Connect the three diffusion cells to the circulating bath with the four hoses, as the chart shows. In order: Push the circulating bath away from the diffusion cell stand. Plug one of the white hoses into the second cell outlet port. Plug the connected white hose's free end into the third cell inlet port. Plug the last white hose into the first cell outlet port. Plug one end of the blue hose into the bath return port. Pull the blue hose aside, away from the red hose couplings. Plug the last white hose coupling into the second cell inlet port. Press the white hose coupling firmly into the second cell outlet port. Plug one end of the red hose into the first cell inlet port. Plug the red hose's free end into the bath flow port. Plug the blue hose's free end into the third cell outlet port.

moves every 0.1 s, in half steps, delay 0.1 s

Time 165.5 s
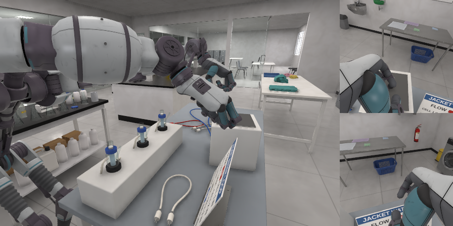C519 R538551374538586534555509417019t524531633i525586635m508554593e395497334 L555544445489581442402483494010t524463633i526420635m508446593e446532540

hold
hold
R498502499
R494508500506508502500
R487514499510516506500
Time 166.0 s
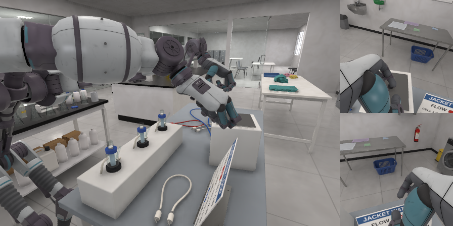C519 R537551374538586534555509417019t524531633i525586635m508554593e395497335 L555544446489581442402483494010t524463633i526420635m508446593e446532541

R479522498516522508500
R475528499518528509500
R473532498519532512500
R473532498519532512500
R472532500517532511500
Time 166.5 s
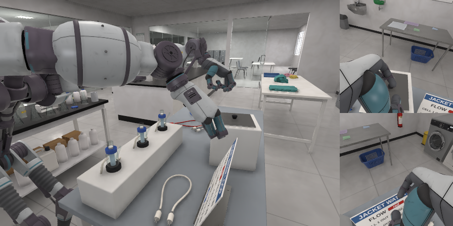C519 R531559374541583539529528409019t524531633i525586635m508554593e395499333 L555544446489581442402483494010t524463633i526420635m508446593e446532540

R472532500516534513500
R472530500515534512500
R472530500513534511500
R472530500513534511500
R472532500513536511500e507500509
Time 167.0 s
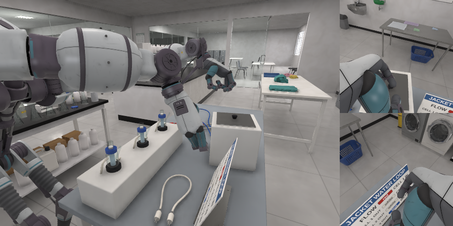C519 R524567374545581537497542409019t524531633i525586635m508554593e396501333 L555544446489581442402483494010t524463633i526420635m508446593e446532540

R471532502510536513500
R473530502510536513500
R473530502508536512500
R474532501506536511500
R473532502506536511500
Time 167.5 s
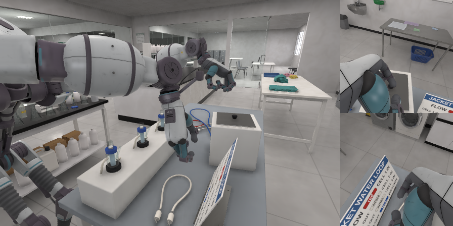C519 R517574374548582530467549419019t524531633i525586635m508554593e398501335 L555544446489581442402483494010t524463633i526420635m508446593e446532541

R473530502506538513500
R473528502504538512500
R473530502502536512500
R473530502500536511500
R473530502499538513500
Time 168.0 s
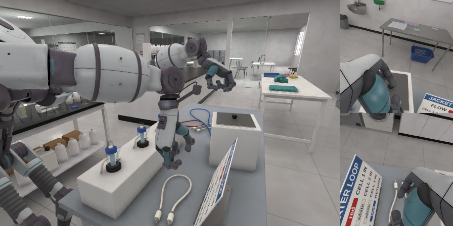C519 R510583374548586515436547439019t524531633i525586635m508554593e401505338 L555544446489581442402483494010t524463633i526420635m508446593e446532540

R475530503499538513500
R475530503499538513500e515510521
R475532503497536512500
R475530503496536511500
R475530503493536512500
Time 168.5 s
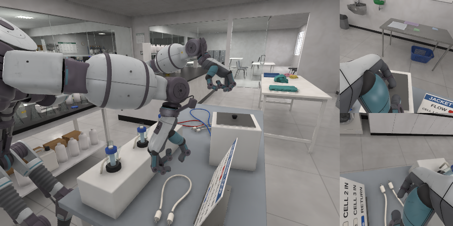C519 R503591374543590500416540462019t524531633i525586635m508554593e404507342 L555544446489581442402483494010t524463633i526420635m508446593e446532540

R477530504493536512500
R477530504492536514500
R475532503490536513500
R477532504489536513500
R478530502489536513500
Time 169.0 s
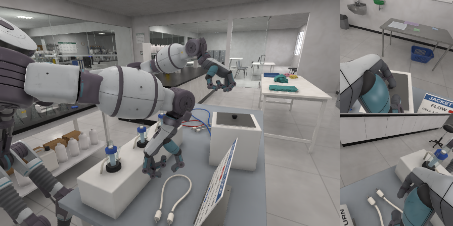C519 R496600374528594480404527493019t524531633i525586635m508554593e410514349 L555544446489581442402483494010t524463633i526420635m508446593e446532540

R477532504489536513500
R478532502487534512500
R480528503487530512500
R481526503487526510500
R487520501490520509500
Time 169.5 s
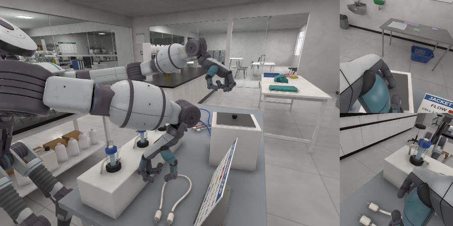C519 R490607374511593465403518517019t524531633i525586635m508554593e414520354 L555544446489581442402483494010t524463633i526420635m508446593e446532540

R491514501493514506500
R496506500497508503500
R498502499
hold
hold
hold
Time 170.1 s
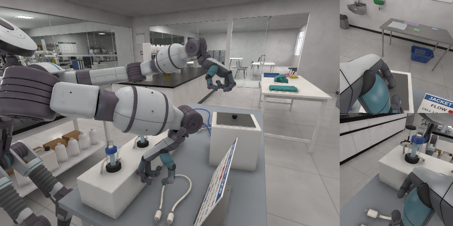C519 R488609374504592460405515525019t524531633i525586635m508554593e415524357 L555544446489581442402483494010t524463633i526420635m508446593e446532540

hold
R502500501
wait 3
R504508484t500503500i500497500
R508518464498500499500t501504499i501496499m500500499
R509528450t500501500i500499500m500501500
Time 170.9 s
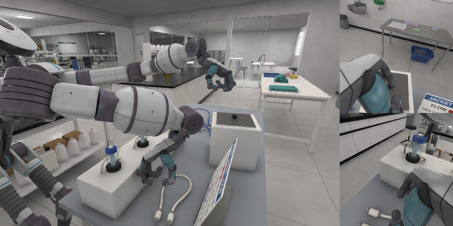C519 R489611371504591460405516525016t524533633i526584635m508554593e415526357 L555544446490581442402483494010t524463633i526420635m508446593e446532541

R510534448t500501500i500498500
R507536460t501506498i501493498m500500497e501516498
R505534476t500501500i500499500m500499500e502518501
R501528492m500500501e505514504
R499524497m500500502e502514501
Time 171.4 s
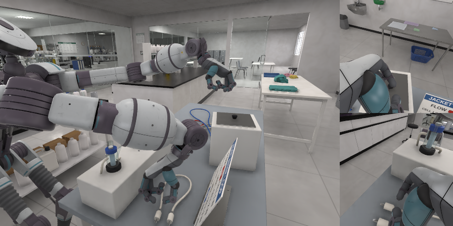C519 R490619362504591460405516525010t525536632i526580634m508554592e415530356 L555544446489581442402483494010t524463633i526420635m508446593e446532540

R500512500
hold
hold
hold
hold
R502504501
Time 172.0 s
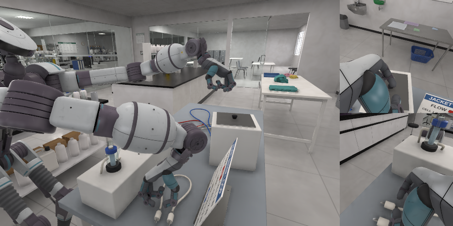C519 R490621362505591460405516525014t524534633i526582635m508554593e416532356 L555544446489581442402483494010t524463633i526420635m508446593e446532540

R502508501502500501500
R500510500
R500510500
R498510499
R499510502
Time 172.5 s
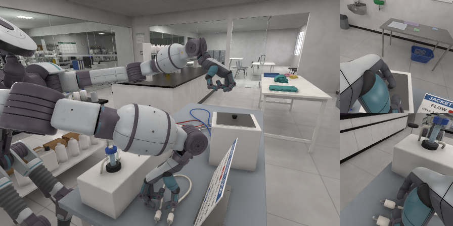C519 R490623362504592460404515525014t524534633i526582635m508554593e416534356 L555544446489581442402483494010t524463633i526420635m508446593e446532540

R500510500
R500512500
R500510500
R500510500
R500508500
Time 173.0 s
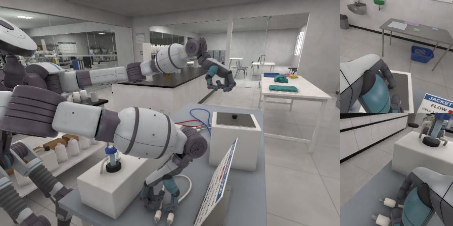C519 R490626362504592460404515525014t524534633i526582635m508554593e416535357 L555544446489581442402483494010t524463633i526420635m508446593e446532540

R500508500
R500504500
R499502497
R500502500i500501501
hold
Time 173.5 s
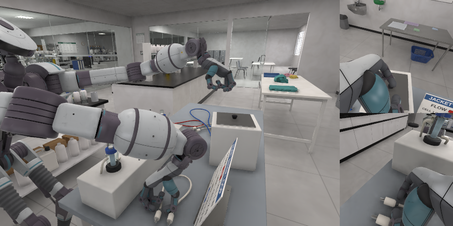C519 R490627362504592460404515525013t524534633i526582634m508554593e416536357 L555544446489581442402483494010t524463633i526420635m508446593e446532541

hold
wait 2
Ri499502501
R500502496
R498504488
R496504483
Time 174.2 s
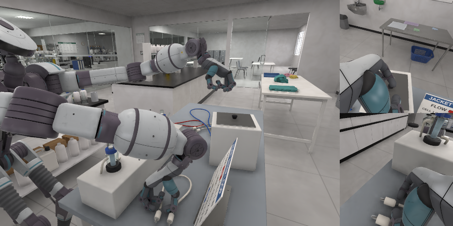C519 R490627361504592460404515525014t524534633i526582635m508554593e416536356 L555544446489581442402483494010t524463633i526420635m508446593e446532541

R496504483
R498504488
Ri499502502
hold
hold
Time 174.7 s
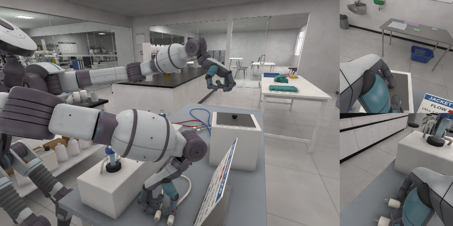C519 R489627359504592460404515525014t524534633i526583635m508554593e415535355 L555544446489581442402483494010t524463633i526420635m508446593e446532541

hold
hold
hold
hold
R497502490
R494500483498500499500
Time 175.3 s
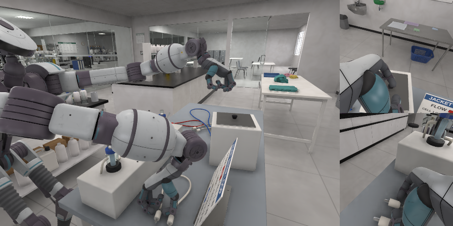C519 R489627359504592460404515525014t524534633i526583636m508554593e415536355 L555544446489581442402483494010t524463633i526420635m508446593e446532540

R496500483
Ri500501500
hold
hold
Rt500501500i500498499
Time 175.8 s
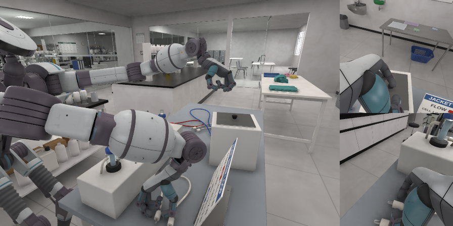C519 R488626356504591460405515525015t524534633i525584636m508554593e415535353 L555544446489581442402483494010t524463633i526420635m508446593e446532540

Rt500505500i501494499
R500502500t500504500
Ri501495500
Ri500495500
Rt500501500i500495500
